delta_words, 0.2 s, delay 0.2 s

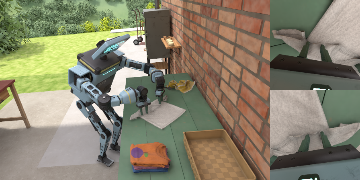R -5 921 1396, 1 100 -1, -89 0 -46, 37. L 153 920 1564, 1 100 0, -45 1 -89, 37. Base. Camera 1717, -4 45 89, 100 9 0

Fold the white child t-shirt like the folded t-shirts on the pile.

R down 3 tipaway 0 close 5 L down 4 near 1 tipaway 0 close 5 B500500500
